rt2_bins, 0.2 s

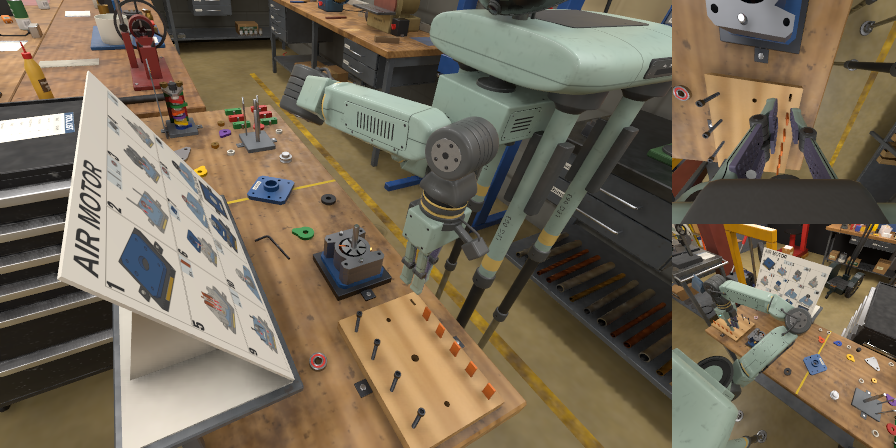R 474 226 83, 0 -1 -100, -99 -13 0, 16. Base. Camera 812 504 524, -39 -66 -64, -89 46 7

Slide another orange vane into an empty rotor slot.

0 122 140 109 128 128 109 221 128 128 128
